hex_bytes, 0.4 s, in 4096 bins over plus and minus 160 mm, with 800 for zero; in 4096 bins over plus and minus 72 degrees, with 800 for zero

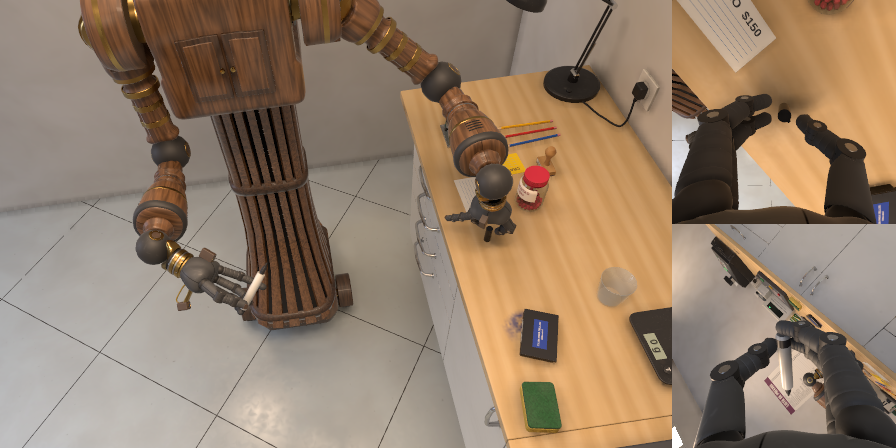R -272 1009 592, 85 25 -47, 15 74 66, 12, tips 0 -16 144, 23 1 143, 0 13 147, -23 77 145. L 299 1106 835, 14 96 22, 85 0 -53, 28, tips 0 24 144, 23 -23 146, 0 -22 146, -23 -99 132. Camera 1165, -6 79 62, 100 7 0

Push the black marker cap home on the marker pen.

800800800800800800FFF8008008008008008008008008008008008007FF7FA8A2800800800D5D8007EF80680081D80180081E801800800800
